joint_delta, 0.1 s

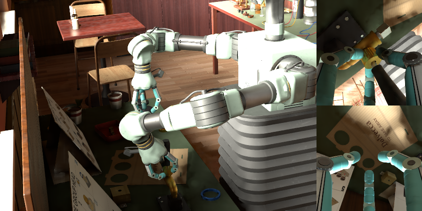R joints 92 41 -81 112 -128 123 117, 456 -185 230, 0 0 -100, -2 100 0, 36, tips 0 -26 146, 22 13 147, -22 13 146. L joints 94 26 -114 82 -79 90 -75, 460 102 119, -44 -23 -87, 1 -97 26, 26, tips 0 21 145, 16 -10 144, -20 -10 146. Torso joints 385. Base. Camera 787 1545 952, -20 -91 -37, -97 24 -7

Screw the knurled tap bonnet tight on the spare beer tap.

R500500500499500500499501t500500500i500500500m500500500 L505481491480496526457485t500474485i472518479m534520474 B500500500
